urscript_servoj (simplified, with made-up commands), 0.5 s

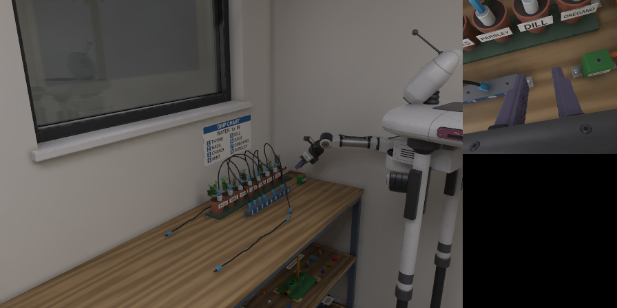R joints 69 94 -88 102 75 -52 29, 874 -127 999, 67 12 -73, 19 -98 1, 29. Torso joints 645. Base. Camera -434 1386 1660, 75 -60 -28, -63 -77 -3
servoj([1.1993, 1.6482, -1.5422, 1.7758, 1.3068, -0.9013, 0.5064])
rq_move(188)
set_torso([0.645])
set_base([0.000, 0.000, 0.0000])

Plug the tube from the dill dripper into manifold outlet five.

servoj([1.1020, 1.8034, -1.5466, 1.8573, 1.5239, -1.2789, 0.8547])
set_torso([0.646])
set_base([0.000, 0.000, 0.0003])
